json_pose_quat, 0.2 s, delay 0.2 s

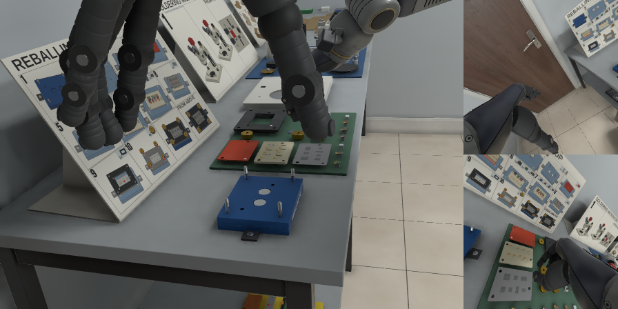R 413 -314 78, 5 -2 -100, 94 -34 6, 2, tips 15 34 124, 16 59 125, 7 43 74, -10 40 66, -21 39 59. L 362 289 303, 0 0 -100, -100 0 0, 96, tips 15 12 123, 21 -106 124, 4 -106 125, -13 -107 122, -28 -104 102. Base. Camera 272 521 390, 30 -86 -41, -95 -29 -9
{"right": {"position": [0.413, -0.314, 0.078], "rotation": [0.022, 0.818, 0.574, 0.017], "gripper": 0.002, "thumb": [0.015, 0.034, 0.124], "index": [0.016, 0.059, 0.125], "middle": [0.007, 0.043, 0.074], "ring": [-0.010, 0.040, 0.066], "little": [-0.021, 0.039, 0.059]}, "left": {"position": [0.362, 0.289, 0.303], "rotation": [0.000, 0.707, -0.707, -0.002], "gripper": 0.096, "thumb": [0.015, 0.012, 0.123], "index": [0.021, -0.106, 0.124], "middle": [0.004, -0.106, 0.125], "ring": [-0.013, -0.107, 0.122], "little": [-0.028, -0.104, 0.102]}, "base": [0.000, 0.000, 0.000]}

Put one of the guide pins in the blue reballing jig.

{"right": {"position": [0.403, -0.377, 0.078], "rotation": [0.031, 0.818, 0.575, 0.021], "gripper": 0.006, "thumb": [0.015, 0.032, 0.125], "index": [0.015, 0.062, 0.125], "middle": [0.007, 0.043, 0.075], "little": [-0.021, 0.039, 0.060]}, "left": {"rotation": [0.000, 0.707, -0.707, -0.001]}}
